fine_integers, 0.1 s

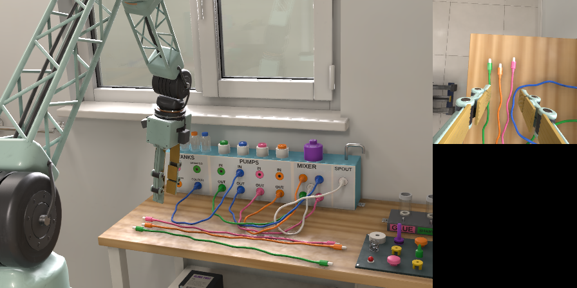R 861 178 124, 2 17 -99, 100 -10 1, 60. Camera -576 -621 761, 88 38 -29, 38 -92 -6
86135,17822,12363,-22400,-20354,-1977,6025

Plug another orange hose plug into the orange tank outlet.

85096,19165,10263,-21319,-21311,-1812,6025
